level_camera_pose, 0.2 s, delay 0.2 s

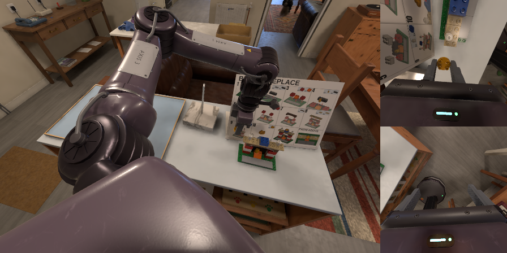R 514 282 -77, 4 100 1, 51 -1 -86, 110. L 194 502 401, 0 100 0, -22 -1 -98, 30. Base. Head 54 50. Camera 634, 0 77 63, 100 0 0
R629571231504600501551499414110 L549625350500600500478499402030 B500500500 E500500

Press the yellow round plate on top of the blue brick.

R629570231 L570621342500600500474500403000
